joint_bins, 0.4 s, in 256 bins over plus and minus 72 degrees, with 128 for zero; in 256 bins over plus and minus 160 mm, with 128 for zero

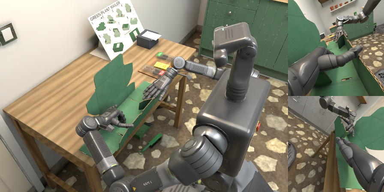R joints 20 49 -17 109 93 -70 -54, 401 -200 830, 9 25 -96, 20 94 26, 31, tips 55 104 74, 28 145 95, 5 153 102, -18 145 98, -40 122 85. L joints 42 24 -28 85 94 -84 -44, 455 65 859, -26 -41 -87, -19 91 -37, 14, tips 108 -30 72, 21 -57 126, 4 -61 125, -12 -66 121, -39 -120 89. Torso joints 255. Base. Camera -45 657 1767, 39 -61 -69, -85 -53 0

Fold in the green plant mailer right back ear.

135 131 134 101 145 113 106 82 128 128 128 127 128 128 128 128 128 128 128 128 128 128 128 128 128 128 128 128 128 128 41 128 128 128 128 128 128 128 128 128 128 128 128 128 128 128 128 128 128 128
